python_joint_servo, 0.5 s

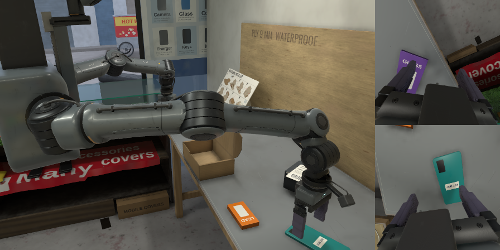R joints 102 39 -135 42 -69 34 -3, 592 -540 86, 0 0 -100, 99 15 0, 94. L joints 100 29 -137 38 -68 38 -37, 634 465 86, 0 0 -100, -64 77 0, 94. Torso joints 390. Base. Camera 20 -937 637, 43 82 -37, 88 -48 -3
right.servo_j([1.776, 0.680, -2.364, 0.737, -1.212, 0.589, -0.051])
right.gripper.move(0.094)
left.servo_j([1.739, 0.505, -2.385, 0.662, -1.191, 0.661, -0.653])
left.gripper.move(0.094)
torso.move(0.390)
base.move(0.000, 0.000, 0.000)

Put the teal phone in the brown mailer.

right.servo_j([1.776, 0.682, -2.360, 0.743, -1.211, 0.585, -0.047])
left.servo_j([1.738, 0.501, -2.392, 0.652, -1.191, 0.669, -0.657])
base.move(-0.006, -0.057, 0.089)
